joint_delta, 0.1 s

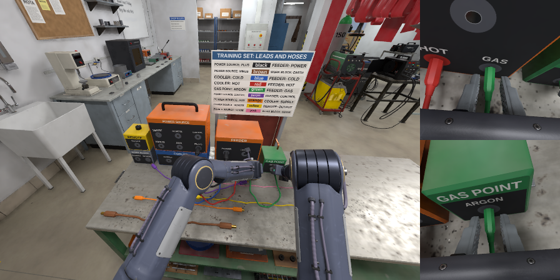R joints -16 53 -47 88 -82 -29 91, 672 -291 55, 70 12 -70, 0 -98 -17, 28. L joints -32 71 5 63 -79 33 92, 671 -150 59, 70 -13 -70, 0 -98 18, 28. Torso joints 511. Base. Camera 62 7 690, 80 8 -59, 10 -100 0

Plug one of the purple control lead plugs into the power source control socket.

R478455484549496513494500 L484452492561498509530500 B500500500
